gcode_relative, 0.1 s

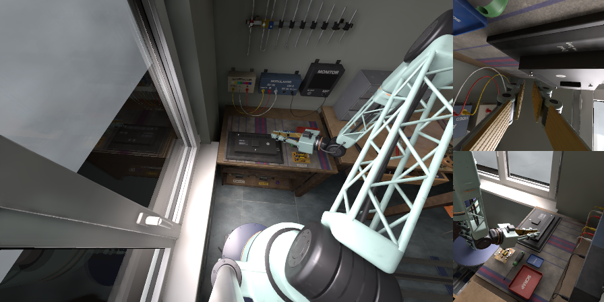R 707 -48 101, 47 80 -38, -86 50 0, 18. Camera 49 217 882, 54 5 -84, 9 -100 0

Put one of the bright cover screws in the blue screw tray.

G91 G1 X0.1 Y0.8 Z-2.7
